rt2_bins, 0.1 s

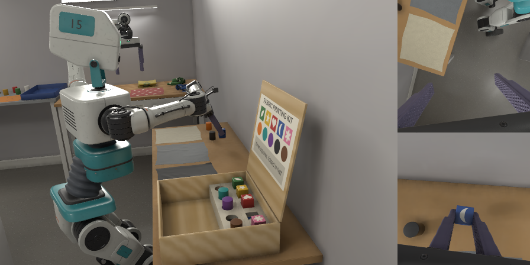R 627 -51 81, 40 -25 -88, -53 -85 0, 33. L 363 381 378, -1 0 -100, -100 0 1, 128. Base. Camera -351 -1337 642, 52 79 -33, 82 -56 -5

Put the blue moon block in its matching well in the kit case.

0 120 117 136 128 128 128 200 128 128 128 128 128 128 0 128 128 128
